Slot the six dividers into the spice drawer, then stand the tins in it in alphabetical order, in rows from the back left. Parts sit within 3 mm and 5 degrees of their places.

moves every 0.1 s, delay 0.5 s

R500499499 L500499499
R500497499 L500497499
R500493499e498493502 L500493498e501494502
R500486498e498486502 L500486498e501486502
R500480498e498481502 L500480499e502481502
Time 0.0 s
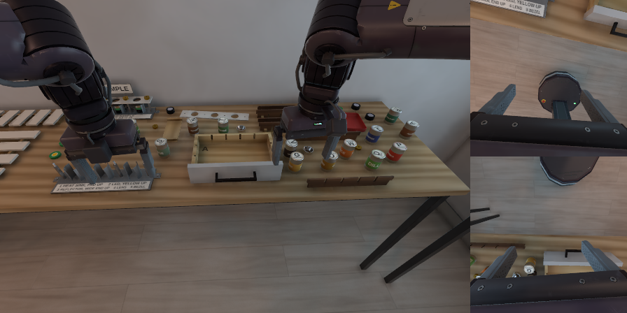C544 R540591339500600500401500485110e594508287 L442591326500600500599500515110e403507263 E491544

R500475498e497479501 L500476498e502480502
R500474499e497479501 L500474499e502479502
R500478499e497480502 L500477499e502480502
R500480499e497481502 L500480499e502481502
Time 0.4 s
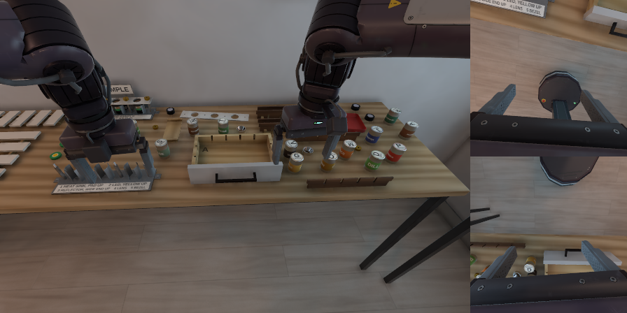C544 R540590339500600500401500485110e593509287 L442591326500600500599500515110e403508263 E491544

R500482499e498482502 L500482499e502482503
R500481498e498482502 L500481499e501482503
R500481498e498481502 L500481498e501481503
R500479498e498480502 L500479498e502480502
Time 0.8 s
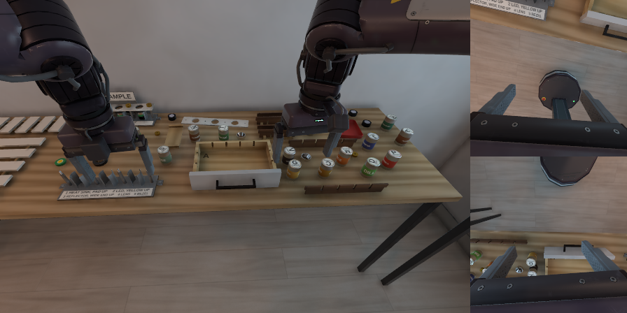C544 R540589339500600500401500485110e593509287 L442589326500600500599500515110e403507262 E491544

R500480498e497481503 L500480499e502481503
R500480499e497481503 L500481499e502481503
R500480499e497481502 L500481499e501481503
R500482499e498481503 L500481499e501482503
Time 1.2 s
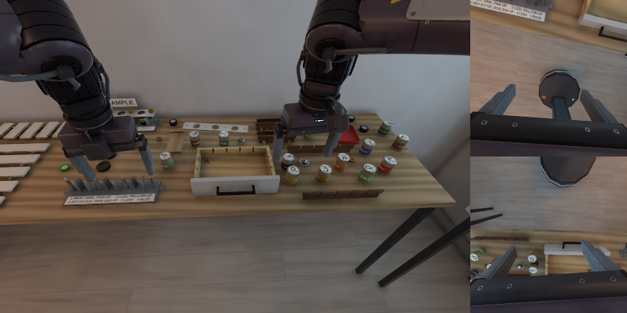C544 R540589339500600500401500485110e593509287 L442589326500600500599500515110e403507262 E491544

R500486498e498482504 L500486498e500483504
R500493498 L500493498e501490503
R500498499
hold
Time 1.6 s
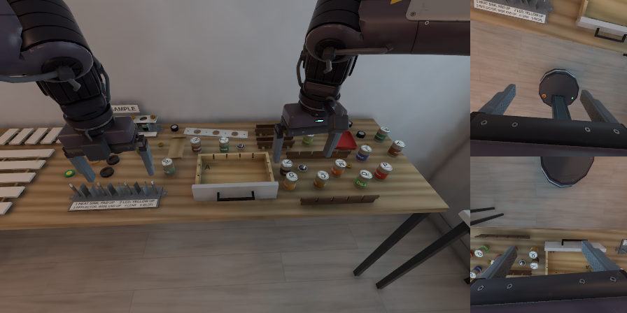C544 R540589339500600500401500485110e593508287 L442589326500600500599500515110e403506262 E491544

L500498499
hold
hold
E507508
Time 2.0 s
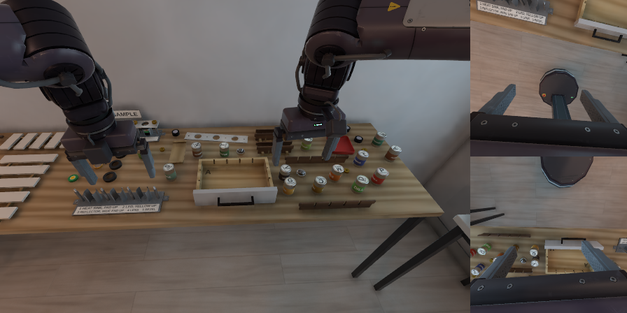C544 R540591339500600500401500485110e594508287 L442591326500600500599500515110e403507263 E491544

E522527
E535543
E535544
hold
hold
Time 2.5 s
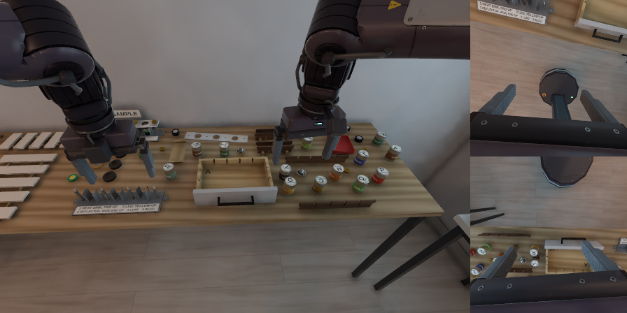C544 R540591339500600500401500485110e594508287 L442591326500600500599500515110e403507263 E491544

hold
hold
hold
hold
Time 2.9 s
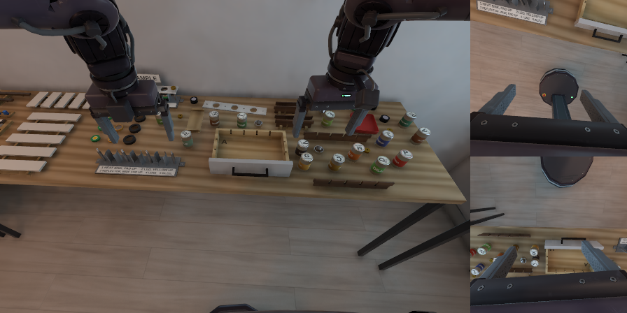C553 R553588336500600500400500496110e600505278 L454588334500600500600500504110e408504276 E498552

hold
B501500500
B504498498
B508496495
B513494491
B519491488
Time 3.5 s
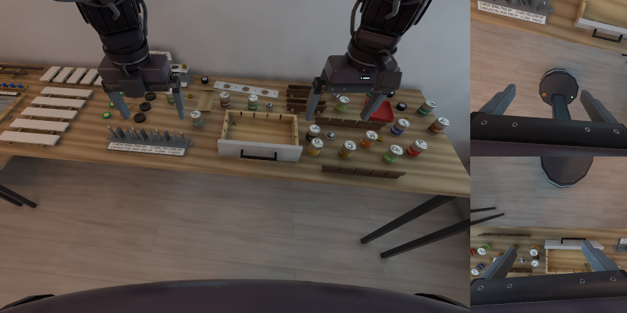C555 R556587334500600500400500500110e602504275 L458587336500600500600500500110e409503280 E500555

B524489486
B527487484
B531485481
B534483478
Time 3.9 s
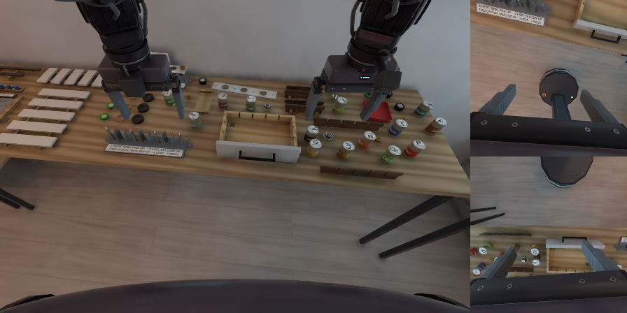C555 R557586335500600500400500500110e602504276 L458587337500600500600500500110e410503280 E500555

B537482476
B540481474
B543479473
B545478472
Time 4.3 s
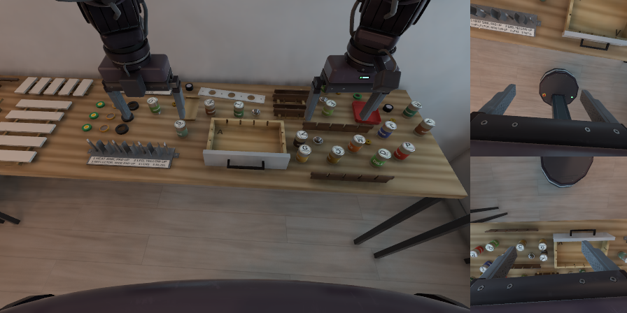C555 R557587335500600499400500500110e600504275 L458587337500600500600500500110e409503278 E500555

B547477471
B548477470
B548476470
B547476470
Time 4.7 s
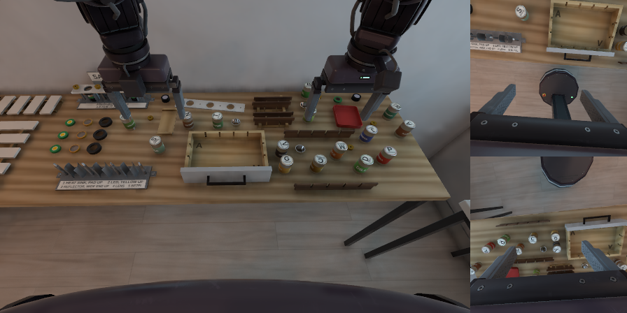C555 R557586335500600500400500500110e602504276 L458587337500600500600500500110e410503280 E500555

B547477471
B546478471
B545478472
B543479473
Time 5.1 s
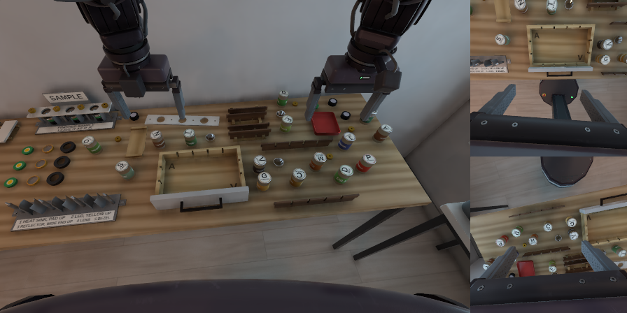C555 R557587334500600500400500500110e600504273 L458587336500600500600500500110e408503276 E500555

B541480474
B538482476
B534483479
B531485481
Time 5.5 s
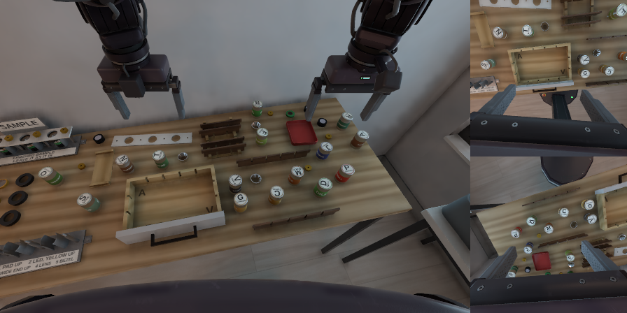C555 R556587334500600500400500500110e600504273 L458587336500600500600500500110e407503276 E500555

B527487483
B523489486
B518492489
B513494492
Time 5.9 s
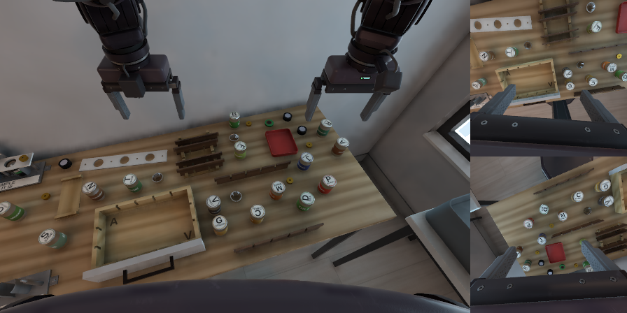C555 R556587334500600500400500500110e600504273 L458587336500600500600500500110e408503276 E500555

B508496494
B504498497
hold
hold
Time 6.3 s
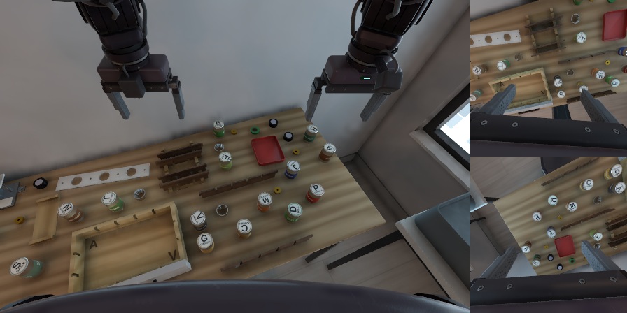C555 R556587334500600500400500500110e601504274 L458587336500600500600500500110e408502277 E500555

hold
hold
hold
hold
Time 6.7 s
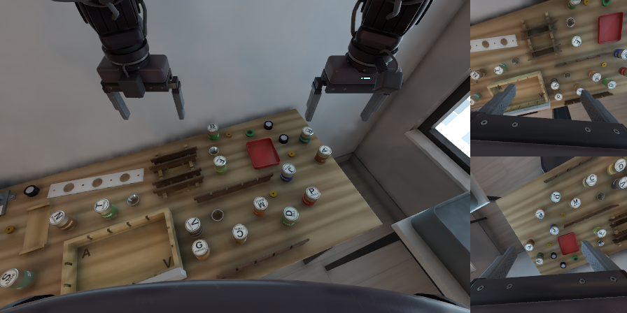C555 R556587334500600500400500500110e601504274 L458587336500600500600500500110e409502279 E500555

hold
hold
hold
R497513494500495500460 L499509500500502500460
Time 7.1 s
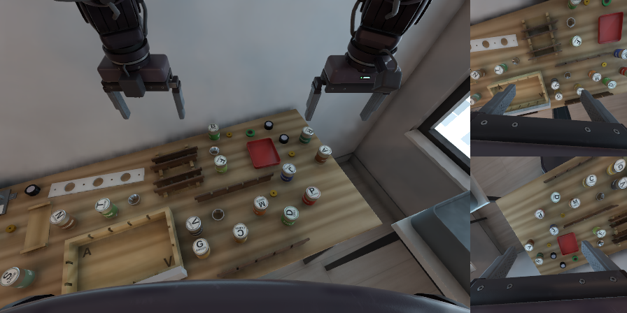C555 R556586334500600500400500500110e602504275 L458587337500600500600500500110e410503280 E500555

R494528489500490500460 L498520502500504500460
R491538486500486500460 L497528504500506500460
R490543483500483500500 L496533505500507500500
R489544481500482500460e504521514 L495536505500508500460
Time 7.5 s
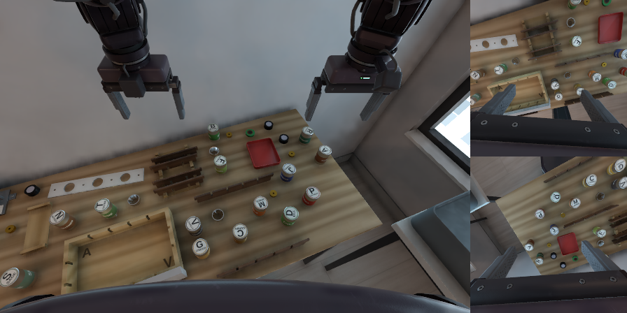C555 R556587334500600500400500500110e602504275 L458587336500600500600500500110e409503280 E500555

R489543481500482500460e503523515 L495537505501509500460e497524516
R489540481500482500460e503525515 L495537506501509500460e495530517
R489537481501482501460 L495537506500509500460e498528516
R489536481500482501460e497520513 L495536507500510500472e499528515
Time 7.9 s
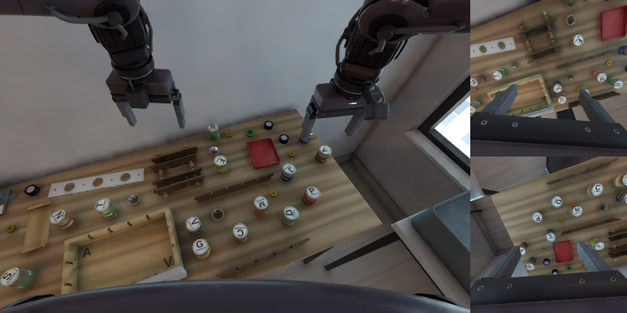C555 R553600330500600499402500483089e603508277 L457597338500600500600500493097e409506283 E500555

R489534481500483500470e497524515 L495536507501510500500e500528513
R489531481500483500500e495522514 L494536507501511500500e501528512
R489528481500482500500e492515513 L494536508500512500500e504526511
R490526482501482500500e489512512 L494535509500513499500e506524511
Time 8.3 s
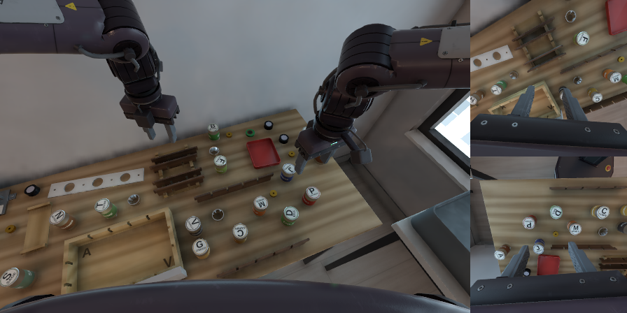C555 R549619322500600499410500456059e605518283 L455614341500600500598500479040e407516289 E500555

R489525482501482500500e492517512 L494533509500513500500e506525510
R489523481500482500500e494522511 L493530509500513500500
R490520481500482500500e495523509 L494526509501513500500e507520507
R490517482500482500500e495522508 L495522509501513500500e506520506
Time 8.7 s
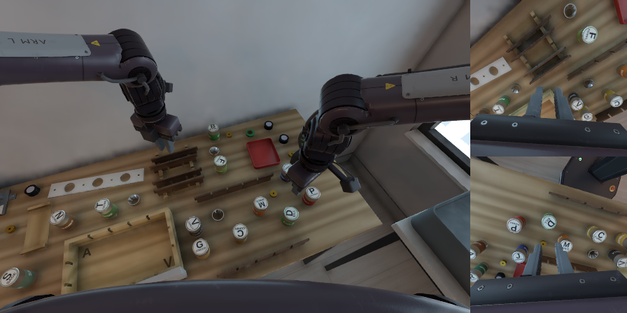C555 R544634314500600499426500433022e604528289 L453630345500600500593500463019e407528294 E500555

R490515482500482501500 L494519509500514500500
R489514481500482500500 L493515510500514500500
R489512481500482500500 L494511510501513500500e508510505
R489509482500483500500 L494507509501513500500e505513503
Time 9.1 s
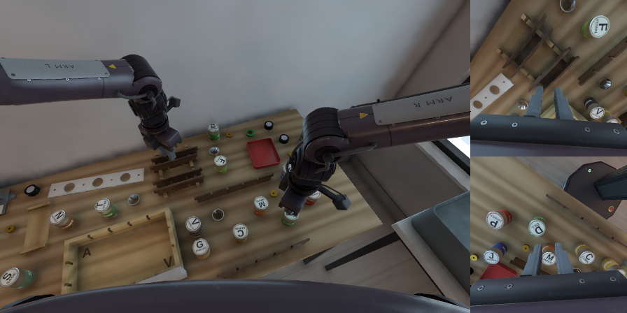C555 R540644307501600500444500417022e601535294 L450644349500600499585500447019e409538298 E500555

R490506482500483500500 L493505509500513500500e507508505
R490504481500482500500 L494502509500513500500e510504505
R490503481500482500500 L494500510501513500500e508504504
R490503481500482500500 L494502509500513500500e508510505
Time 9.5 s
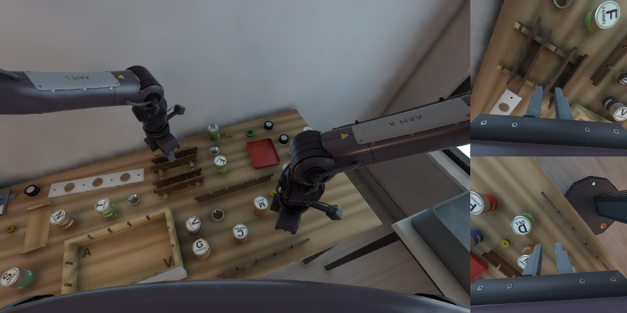C555 R534652298500600500473500404022e597542298 L447653355500600499570500429019e412545300 E500555

R490502482500482500500 L495504508500512500500
R490505484500484500500 L495507507500510500500
R492509486500487501500 L496510505500509500500
R495513490500490501500 L498511503501506500500e507514504
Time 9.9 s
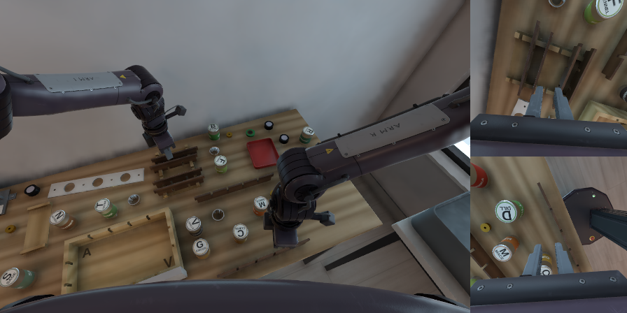C555 R530655290501600500501500400022e591544301 L444655359500600500554500416019e414547302 E500555

R498515493500494500500 L499511501501503500500e505515502
R499510496 L499506499
hold
R500500499500500500500
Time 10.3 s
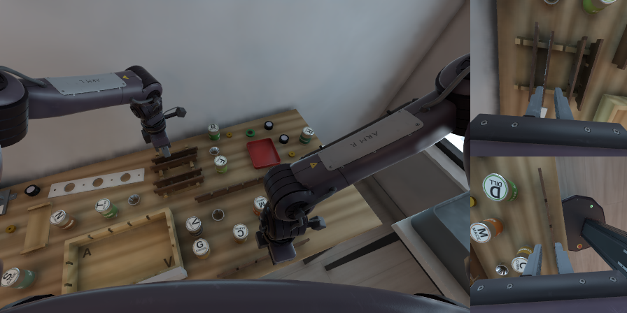C555 R525658283500600500527500404022e583547304 L442659363500600499538499408019e417551303 E500555

hold
hold
R501499499
L501499498
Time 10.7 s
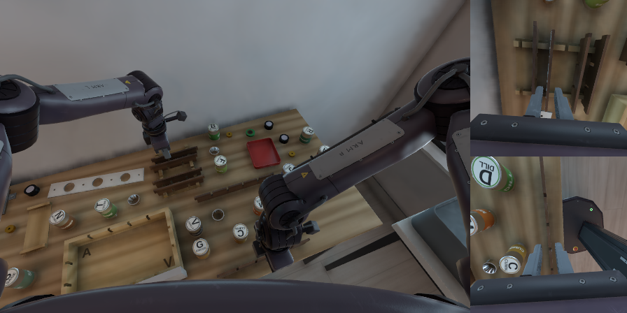C555 R524662281500600500534500406022e580551305 L441662364500600500534500406019e418554303 E500555

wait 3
R501507499 L501506498
R501517499e502517498 L501516499
R501527499e508531495 L500525499
R501533499e510537492 L501530499
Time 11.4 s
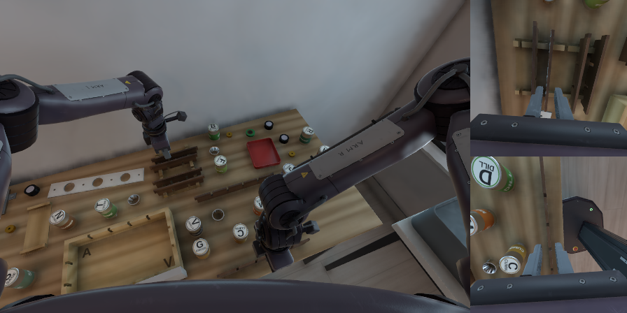C555 R524662281500600500534500406022e580551306 L441662364500600500534500406019e418554303 E500555

R501530499e507530493 L501527498500500501500
R501522499e505522493 L501519498
R500513499e506516494 L500511499
R500507499e505511495 L500505499
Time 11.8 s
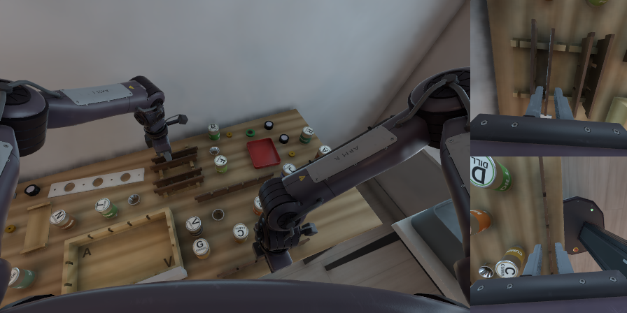C555 R524668281500600500534500406022e580554306 L441667365500600500534500406019e420557304 E500555

L500502497
hold
hold
R500500499501500500478 L500499499500500500481
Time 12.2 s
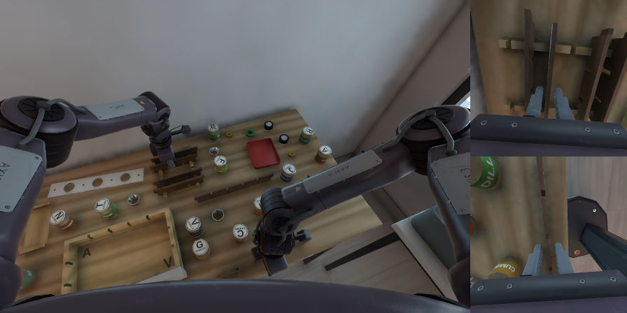C555 R524680281500600500534499406022e582568302 L441678364500600500534500406019e425565304 E500555

hold
hold
hold
hold
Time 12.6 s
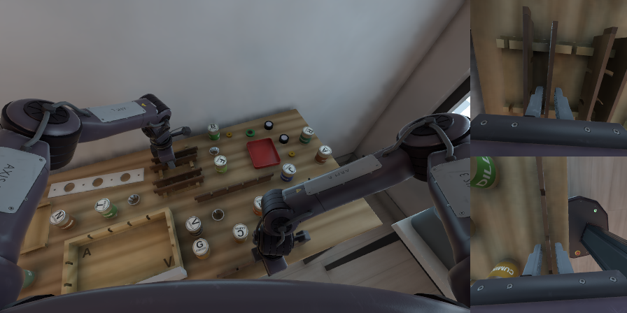C555 R524681281500600500534500406022e584571301 L441679364500600500534500406019e426566304 E500555

hold
hold
hold
hold
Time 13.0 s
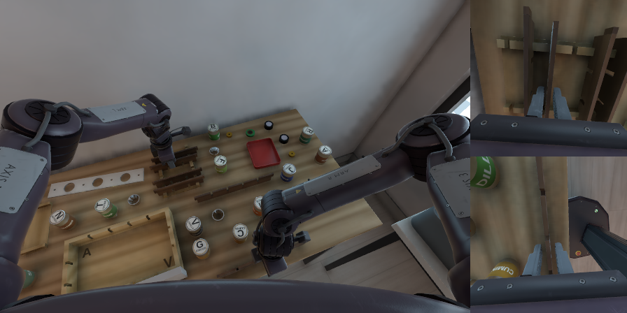C555 R524681281500600501534500406019e584571301 L441680364500600500534500406008e426566304 E500555

hold
hold
R501499499
R501499498
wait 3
R500487499 L500489498
R500474499 L500479498
R500463498 L500469498
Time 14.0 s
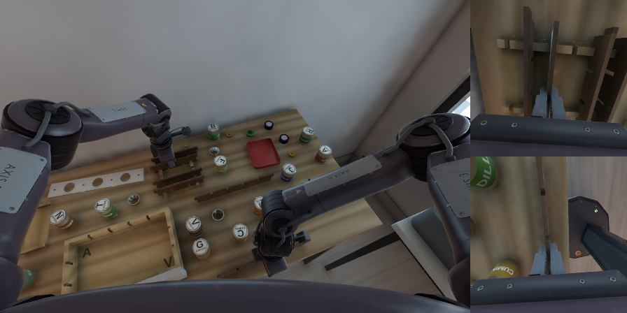C555 R524681281500600501534500406005e584571301 L441680364500600500534500406005e426566304 E500555

R500455499e506473504 L501462498
R498452503499502500500e503468504 L500457498
R494456508499505500500 L500458498500498500500
R487469518500510500500 L500466499500493500500
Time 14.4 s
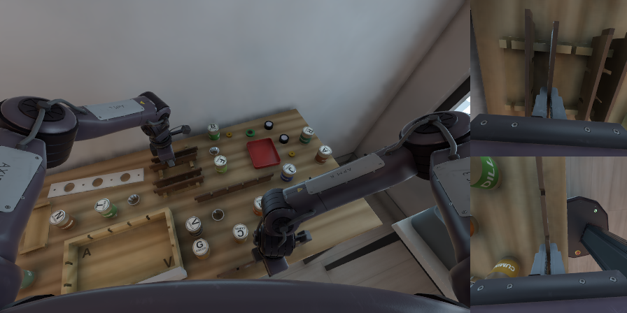C555 R524677280500600501534501406005e584570301 L441676364499600500534500406005e425565304 E500555

R480483528500515500500 L500476499499488500500
R478492533500517500500 L500486499499486500500
R478497533500517500500 L500494499500485500500
R477499532500517500500 L501498498500485500500
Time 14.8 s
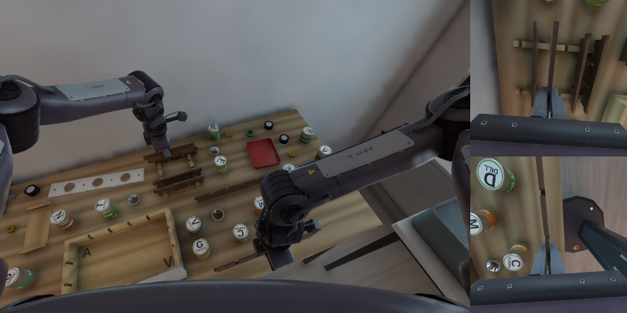C555 R523657282500600500532500405005e587559303 L441660364499600500535501406005e418555303 E500555

R477499532501517500500 L500498497500485500500
R478499532501517500500 L500498498500485500500
R478499531500517500500e476495505 L501499498500485500500
R478499532500517500500e472489505 L501499499500486500500
